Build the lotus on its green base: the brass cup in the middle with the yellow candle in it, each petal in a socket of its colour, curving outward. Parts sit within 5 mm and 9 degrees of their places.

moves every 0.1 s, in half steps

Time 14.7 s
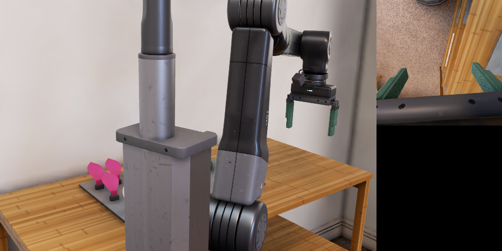C516 R585591546500600500421500561110e533507474

R499498497
B501499502
B503496509
R500500500 B505492518
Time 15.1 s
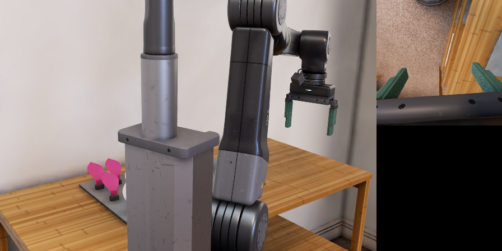C516 R584591547500600500420500560110e533507474

B508487527
B511483535
B514480543
B516477551
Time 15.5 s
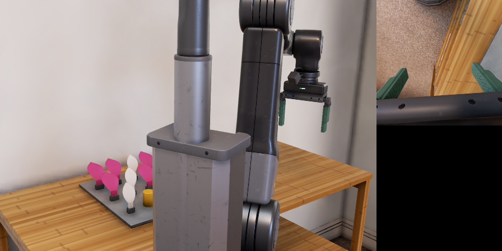C516 R581591554500600500414500550110e538507475

B519474558
B521471564
B522469569
B524467574
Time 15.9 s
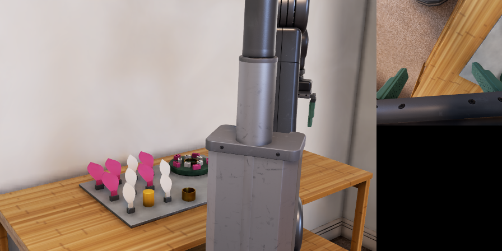C516 R574591564500600500406500535110e546507479

B526465577
B527464580
B527463582
B527463583
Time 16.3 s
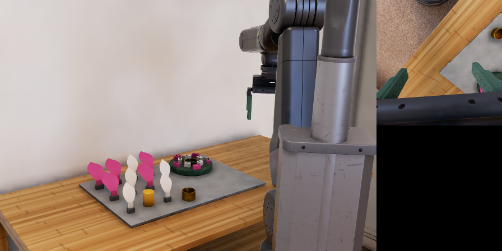C516 R561591576500600500400500508110e555507486

B527464582
B527464581
B526465578
B524466575
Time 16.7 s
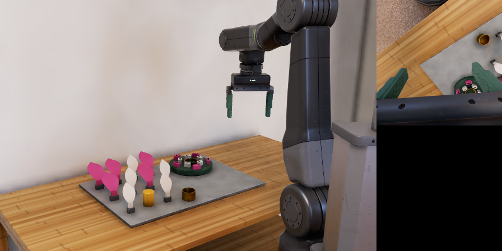C516 R546591584500600500401500484110e563507496

B523468571
B522470567
B520473560
B517476554
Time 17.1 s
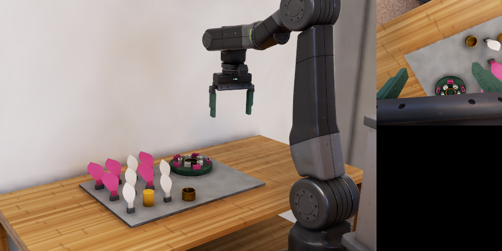C516 R533591588500600500406500465110e567507504

B514479546
B512482539
B509486530
B507490522
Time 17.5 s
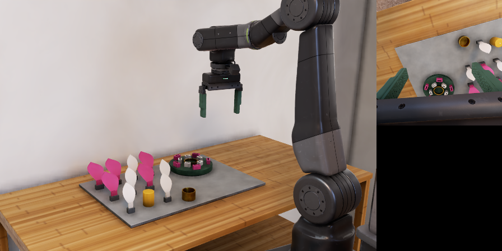C516 R526591589500600500410500455110e568507510

B504494513
hold
hold
R491508493500498500460 B500500500
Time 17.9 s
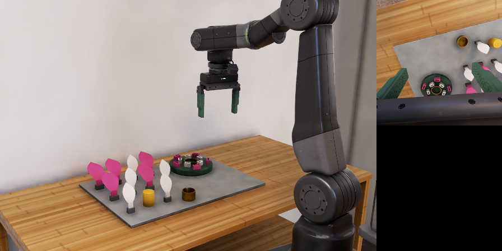C516 R524591588500600500411500454110e568507511

R481520488500496500460
R463538478500492500460
R447552469500488500460
R434564463500486500471
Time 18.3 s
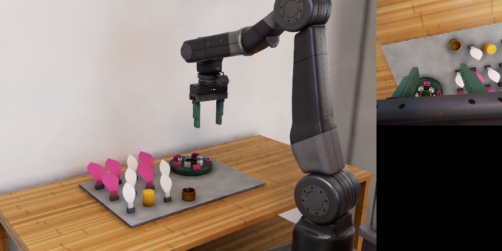C516 R515600583501600500415500448070e565508512

R432572461500486500500
R438574464500488502500
R451572471500490502500
R472566483500494502500
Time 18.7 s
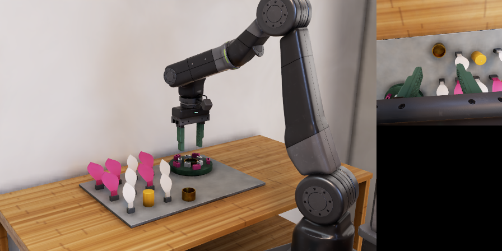C516 R503614577501600500419500441058e555511515

R491556493
R500544498
R502532500
R502516500500498500500
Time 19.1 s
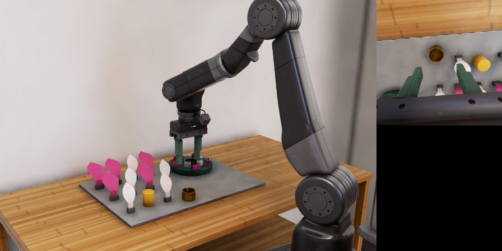C516 R502625576500600500420500440058e551513518

hold
R502498498
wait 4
R504498500
hold
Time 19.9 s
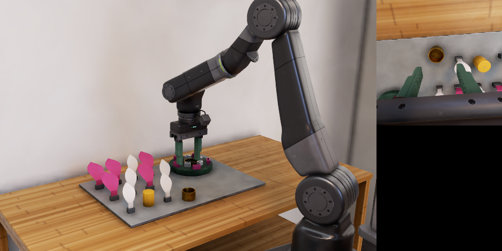C516 R502625576500600500420500440058e551513518

hold
hold
R502512502
R503528506
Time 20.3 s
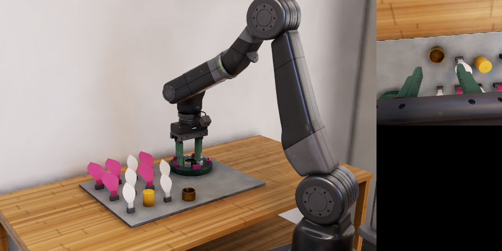C516 R502627577500600500420500440058e550513519

R503548512
R503564514
R503570508
R502566504502502502500
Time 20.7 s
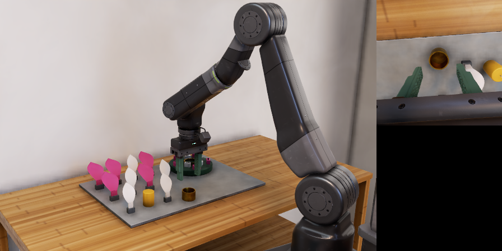C516 R502639579500600500420500440058e544518525

R502552500
R504536500500500500500
R502516498
hold
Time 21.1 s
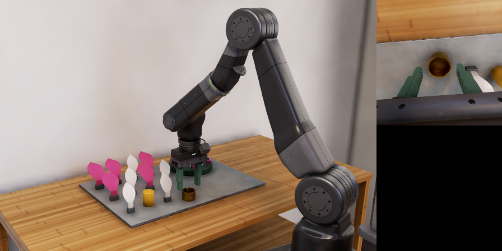C516 R503648579500600500420500440058e539521528

hold
R502498500
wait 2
R502518500
R502534500500500500481
